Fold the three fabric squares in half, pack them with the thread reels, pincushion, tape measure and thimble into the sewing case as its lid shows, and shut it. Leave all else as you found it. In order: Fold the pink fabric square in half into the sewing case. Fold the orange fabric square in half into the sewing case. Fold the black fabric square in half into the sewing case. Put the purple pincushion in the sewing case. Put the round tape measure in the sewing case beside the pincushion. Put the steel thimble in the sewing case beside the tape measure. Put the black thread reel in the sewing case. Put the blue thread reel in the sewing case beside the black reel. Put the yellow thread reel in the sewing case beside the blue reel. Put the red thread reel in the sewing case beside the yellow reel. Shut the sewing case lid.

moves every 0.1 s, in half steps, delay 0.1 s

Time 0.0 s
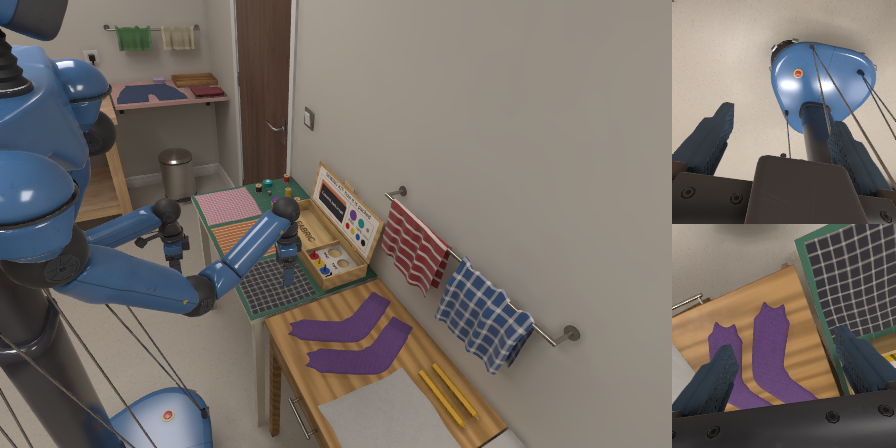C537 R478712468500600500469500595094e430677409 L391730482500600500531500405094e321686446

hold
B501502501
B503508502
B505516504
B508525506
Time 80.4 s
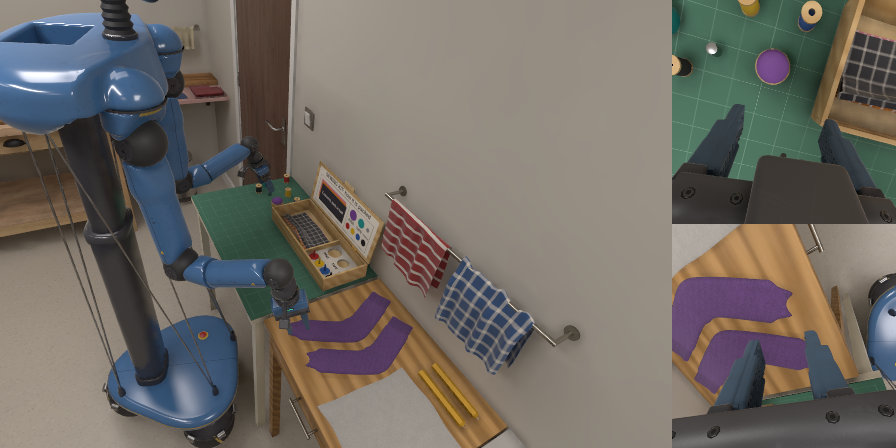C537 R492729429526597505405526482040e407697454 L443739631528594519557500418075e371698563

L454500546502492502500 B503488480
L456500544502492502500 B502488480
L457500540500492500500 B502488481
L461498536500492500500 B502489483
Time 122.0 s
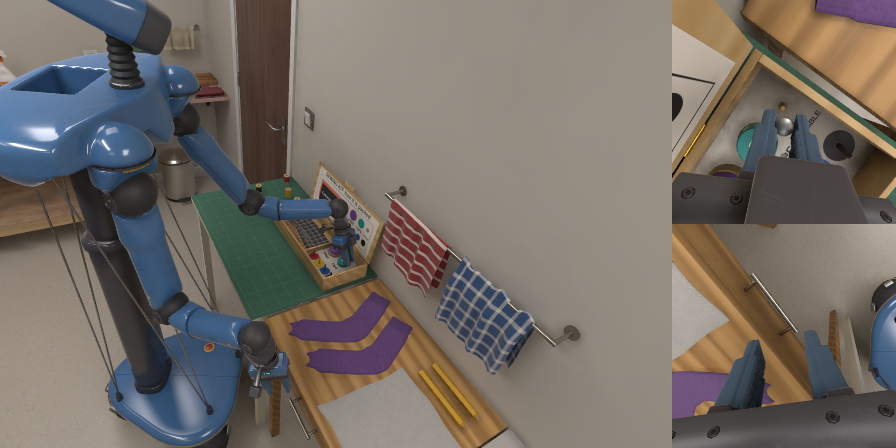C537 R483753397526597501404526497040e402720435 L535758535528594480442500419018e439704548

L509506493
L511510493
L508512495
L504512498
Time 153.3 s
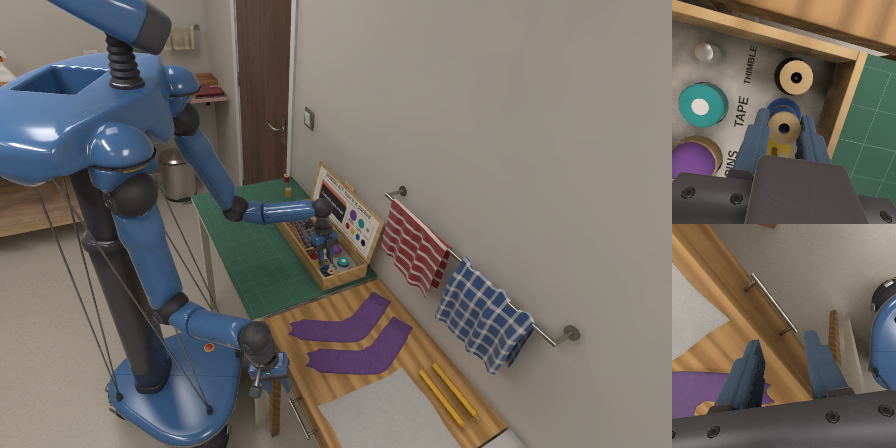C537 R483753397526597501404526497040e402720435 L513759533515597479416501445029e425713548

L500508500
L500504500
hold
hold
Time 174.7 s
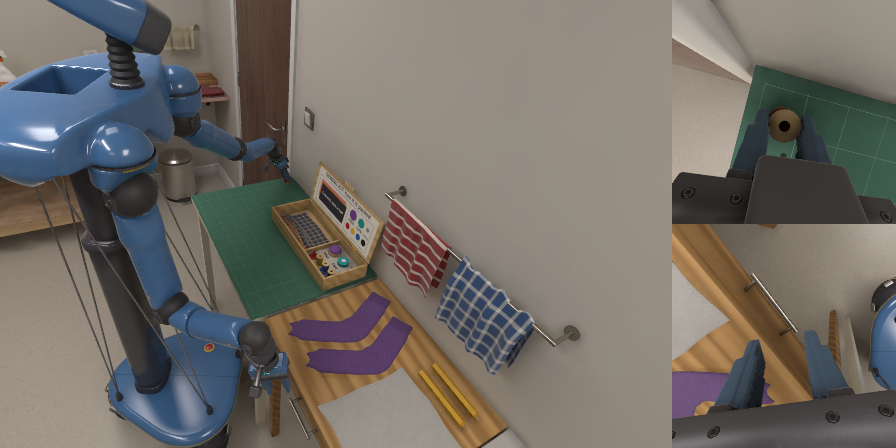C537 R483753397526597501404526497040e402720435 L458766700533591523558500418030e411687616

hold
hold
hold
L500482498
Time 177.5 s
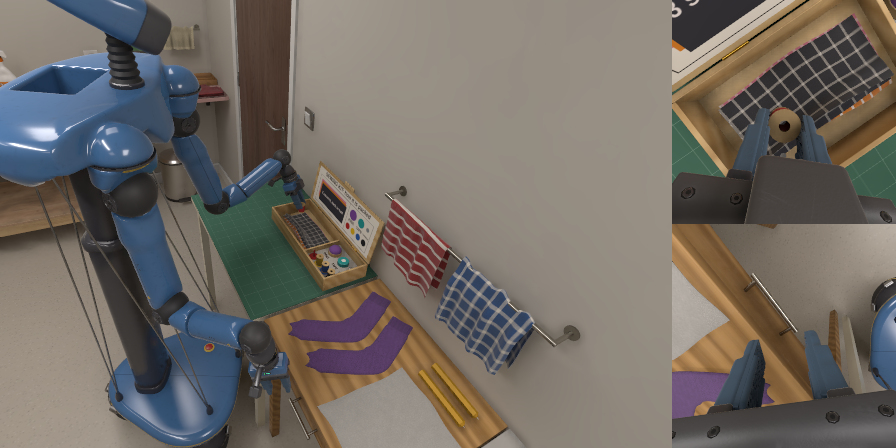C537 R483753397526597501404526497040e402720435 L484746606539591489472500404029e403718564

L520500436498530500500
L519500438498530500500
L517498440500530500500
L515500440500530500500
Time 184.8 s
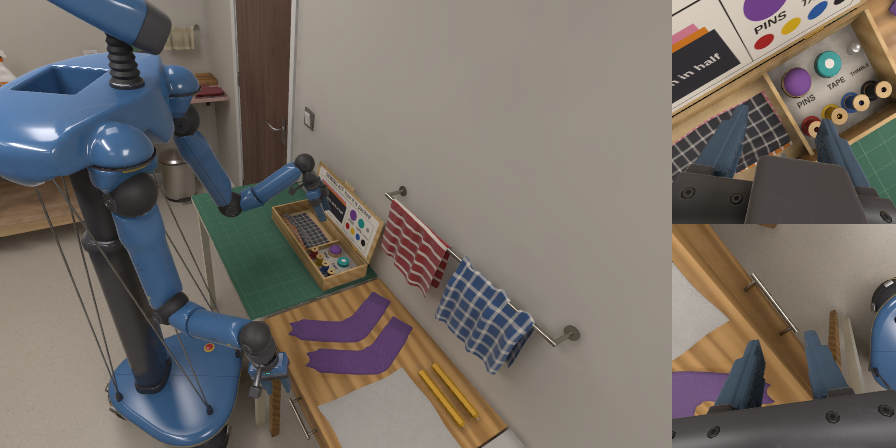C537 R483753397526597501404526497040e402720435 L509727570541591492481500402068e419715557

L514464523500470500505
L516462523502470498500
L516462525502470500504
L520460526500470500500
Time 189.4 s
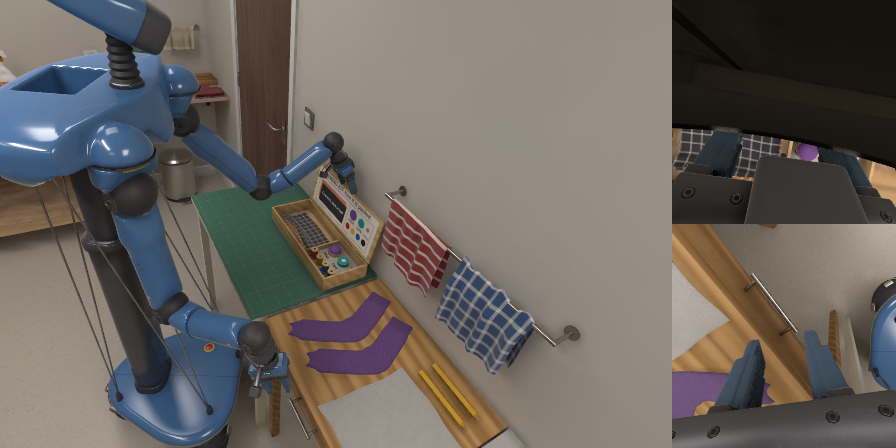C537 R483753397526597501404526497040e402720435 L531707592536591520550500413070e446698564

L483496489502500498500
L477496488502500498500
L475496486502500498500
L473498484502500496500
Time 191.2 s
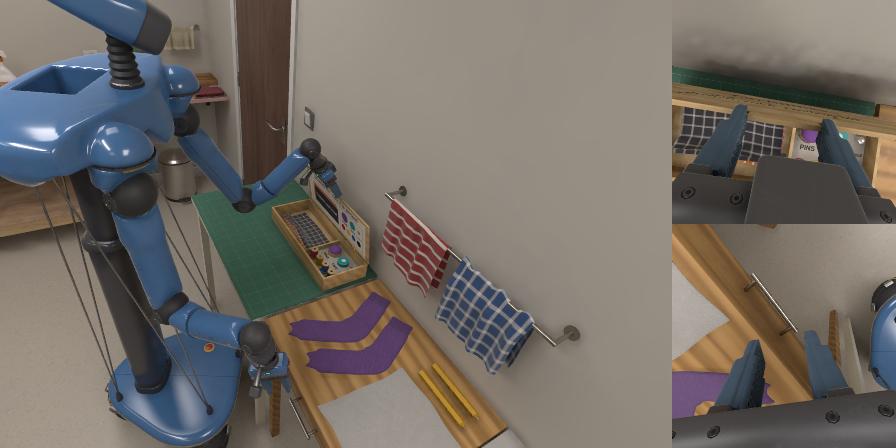C537 R483753397526597501404526497040e402720435 L515706583544586525549500413070e431709557

L468510481502500496500
L464514479502500496500
L462516477503500494500
L458522476503500492500
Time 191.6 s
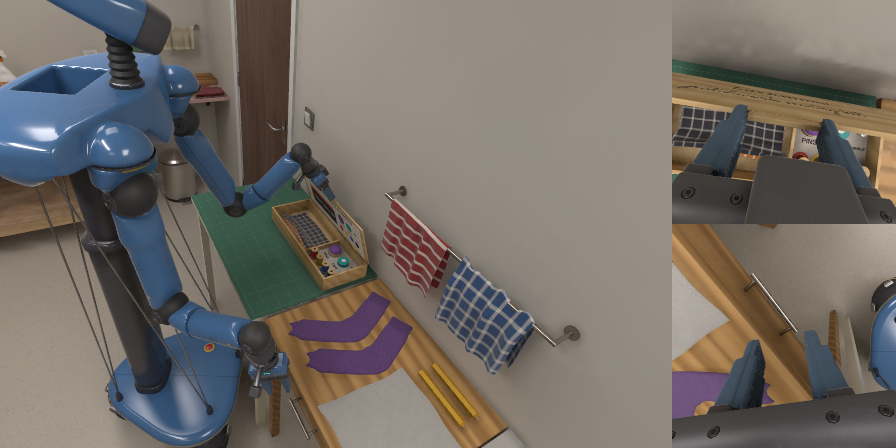C537 R483753397526597501404526497040e402720435 L508708579547584527550500413070e423714555

L458526476503500494500
L458530476503500494500
L460532477503500492500
L462534479505500492500
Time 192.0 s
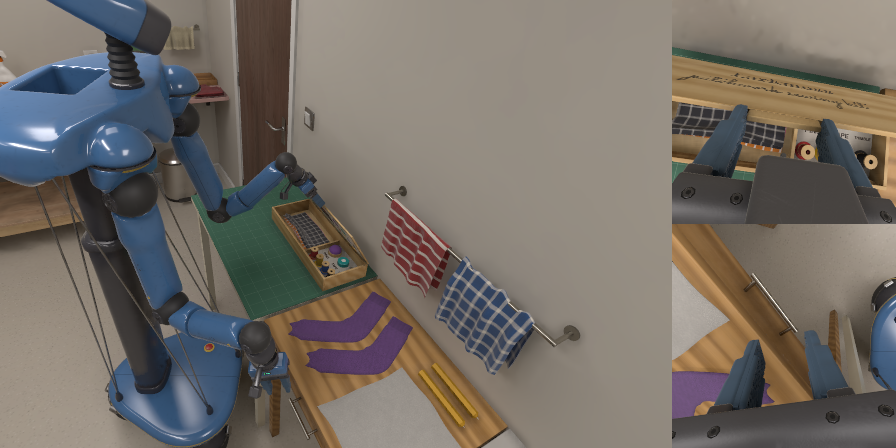C537 R483753397526597501404526497040e402720435 L500713574552580530550500413070e408719551

L464538479505500492500
L466542481503500492500
L468544481503500494500
L470546483503500494500
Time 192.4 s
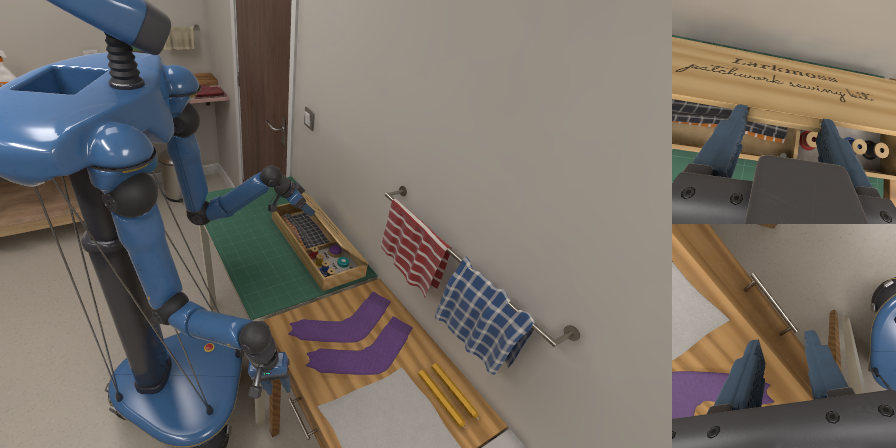C537 R483753397526597501404526497040e402720435 L490722569558575533550500413070e390721549

L475546484503500492500
L479544488505500492500
L481544490503500494500
L483542491503500494500
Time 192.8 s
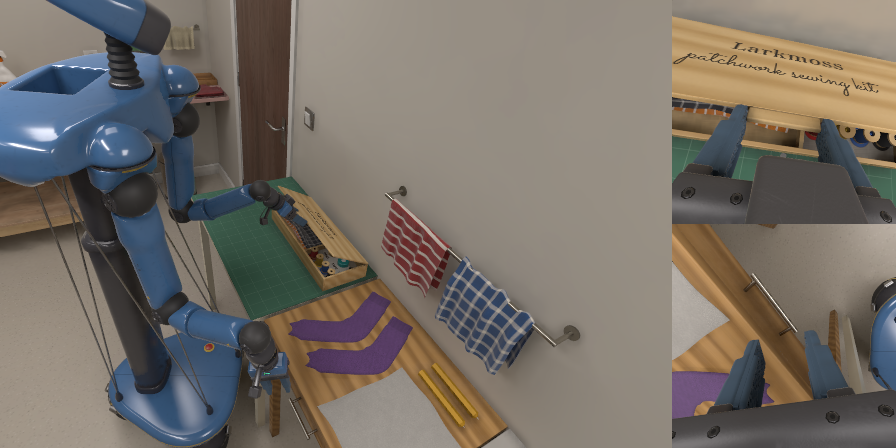C537 R483753397526597501404526497040e402720435 L484731565562570535550500413070e374721550

L487538493503500494500
L489536493502500496500
L493530495502500496500
L496524496
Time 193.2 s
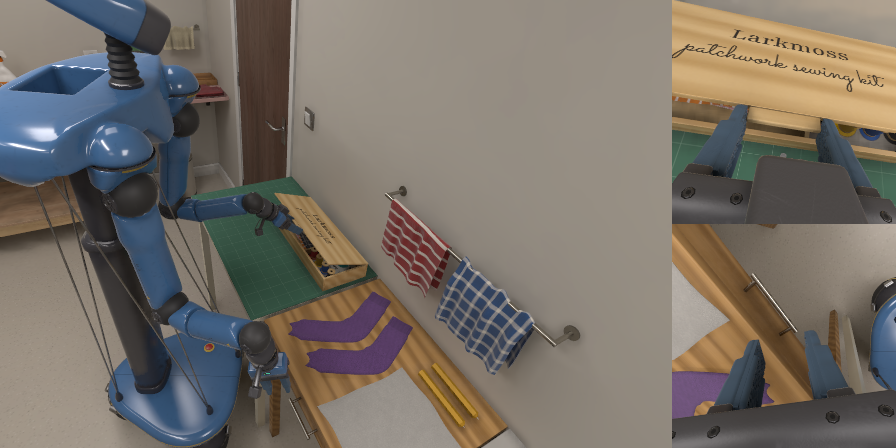C537 R483753397526597501404526497040e402720435 L480740563565566537550500413070e365719552

L498518498500500498500
L500510500
L502502500500500500500
hold
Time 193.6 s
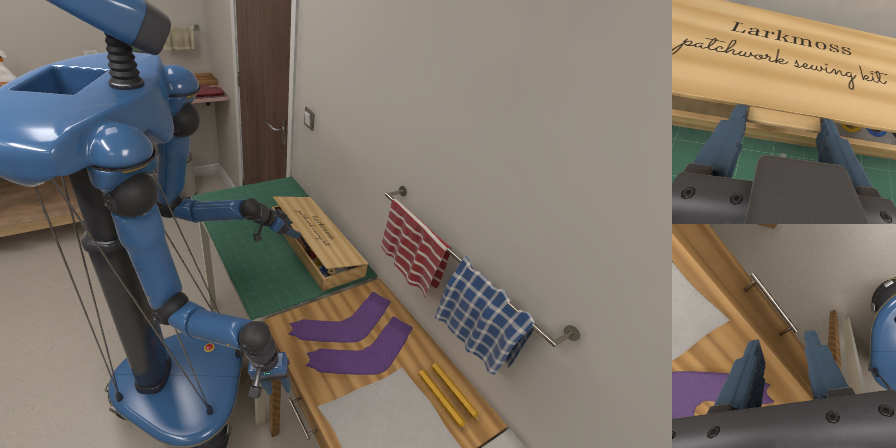C537 R483753397526597501404526497040e402720435 L479744563567564538550500413070e362718553

hold
L500506500
L498512498502500498500
L498518498
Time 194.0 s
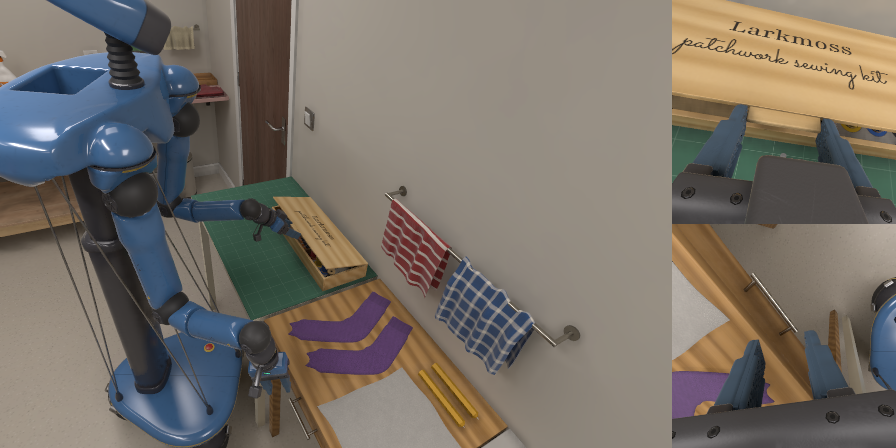C537 R483753397526597501404526497040e402720435 L479745563567564538550500413070e362718553

L498522498502500498500
L498522498502500498500
L498524498502500498500
L498522498502500498500
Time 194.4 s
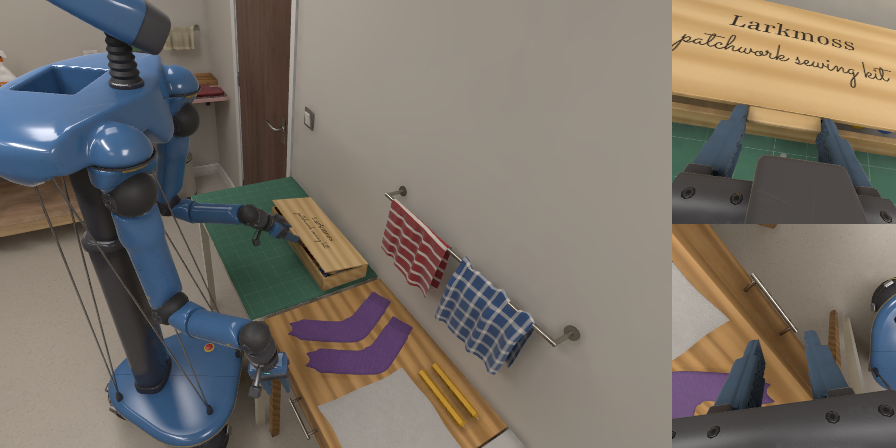C537 R483753397526597501404526497040e402720435 L478749562568562539550500413070e360717554

L500520498502500498500
L500518500502500498500
L500516500
L500512500
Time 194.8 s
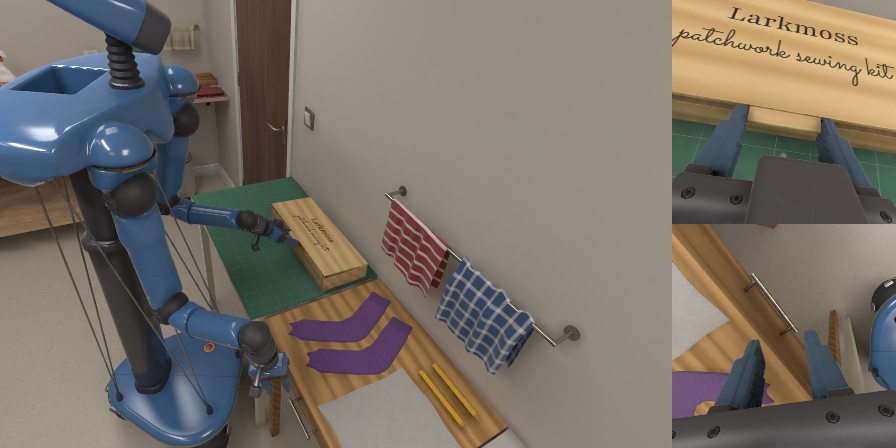C537 R483753397526597501404526497040e402720435 L478754562570560540550500413070e359717555

L500510500502500500500
L502508500
L502508500500500500500
hold
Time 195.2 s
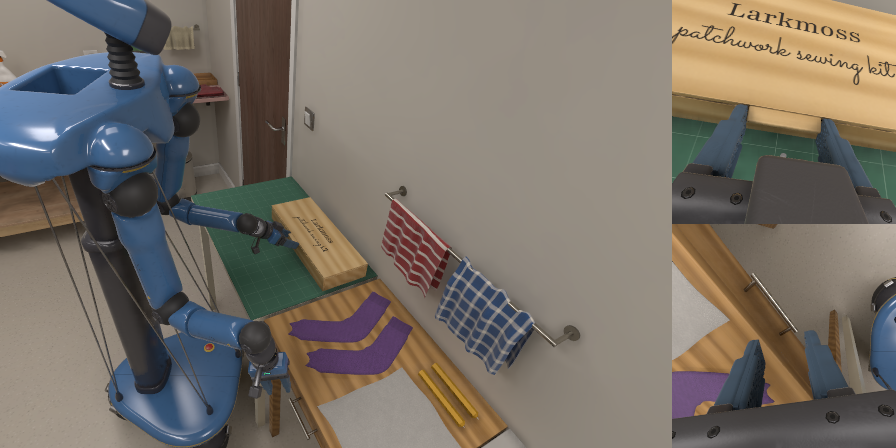C537 R483753397526597501404526497040e402720435 L478757562570559540550500413070e359717555

hold
R502500500500500500540 L502500500500500500524
R502500500500500500540
R500500500500500500540
R500500500500500500540
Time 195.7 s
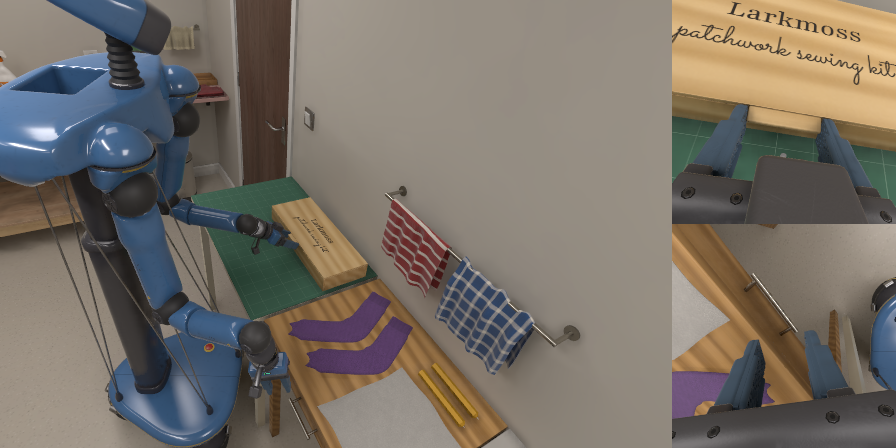C537 R483753397526597501404526497040e402720435 L478757562570559540550500413070e359717555

R500500500500500500540
R500498500500500500540
R500498500500500500527
hold
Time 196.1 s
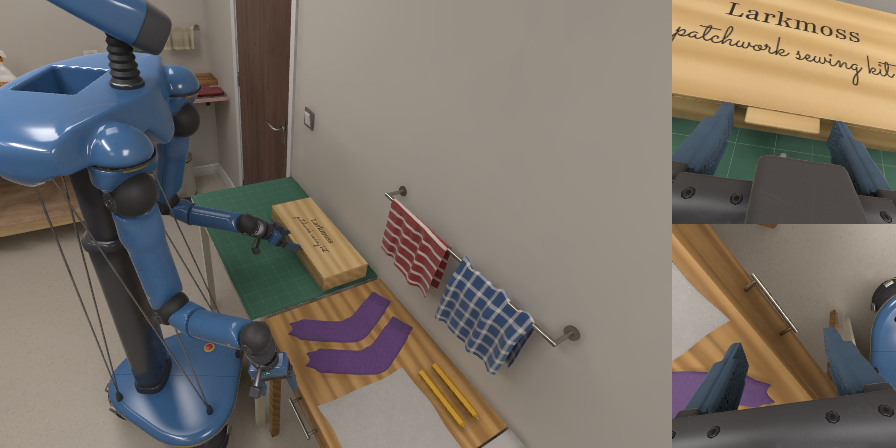C537 R483753397526597501404526497080e402720435 L478757562570559540550500413094e359717555

hold
hold
L498498500
hold
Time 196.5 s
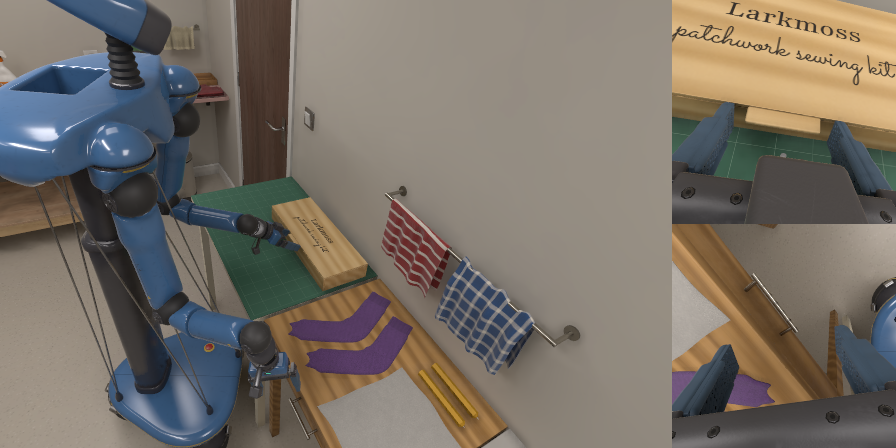C537 R483753397526597501404526497094e402720435 L478757562570559540550500413094e359717555

L500500500
hold
L496496498
L485490493
L475480486500500502500
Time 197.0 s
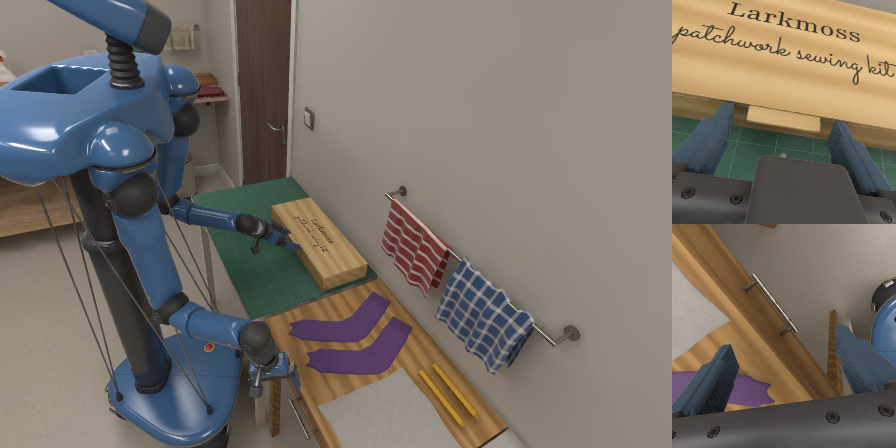C537 R483753397526597501404526497094e402720435 L477756562570559540550500413094e359717556

L466468479498500504500
L460460479495500508500
L460456481491500515500
L460456483490500519500
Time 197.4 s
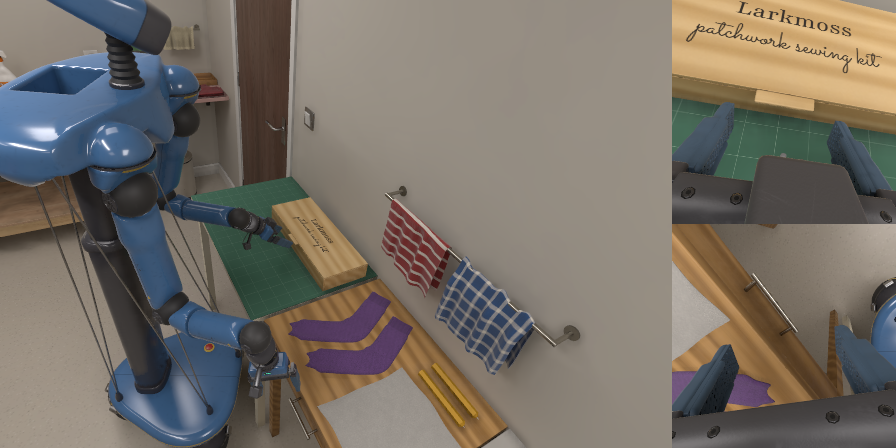C537 R483752397526597501404526497094e402720435 L469749557567563538550500413094e355715560

L463452487488500521500
L471456491489500517500
L481464494493500513500
L488478497497500508500
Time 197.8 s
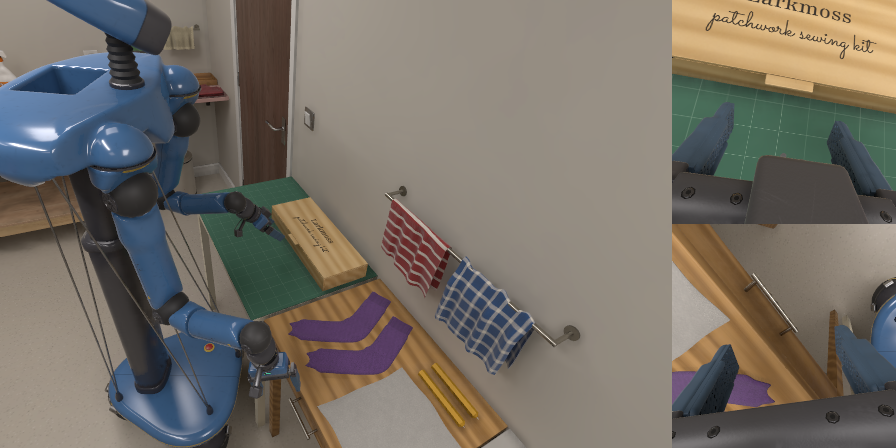C537 R483753397526597501404526497094e402720435 L462739555558575533550500413094e354715560

hold
L500498502
hold
L500500500
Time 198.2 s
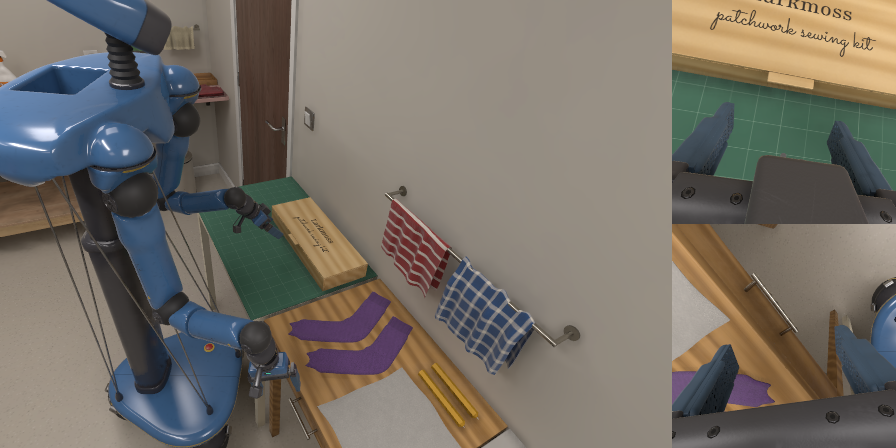C537 R483753397526597501404526497094e402720435 L461737554556576532550500413094e356715559

hold
hold
hold
hold
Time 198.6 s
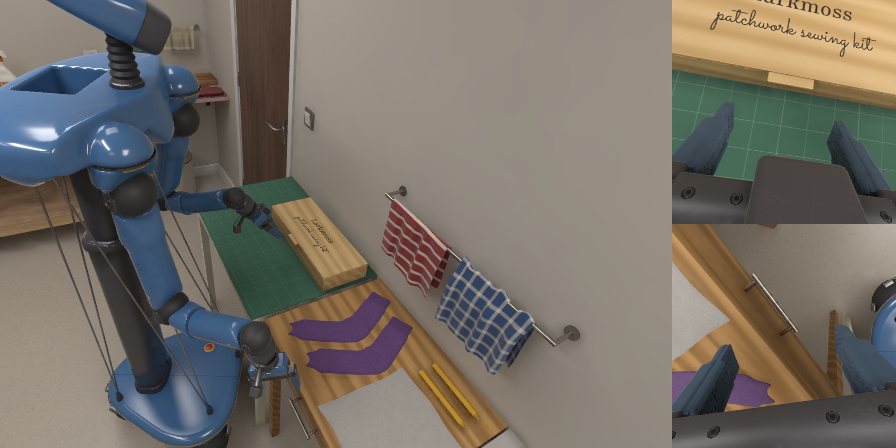C537 R483753397526597501404526497094e402720435 L461737554556576532550500413094e356715559

hold
hold
hold
hold
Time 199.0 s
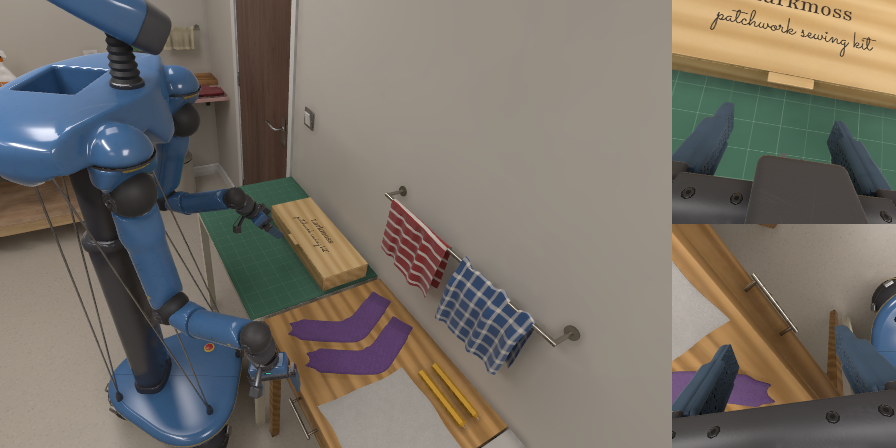C537 R483753397526597501404526497094e402720435 L461737554556576532550500413094e356715559

done
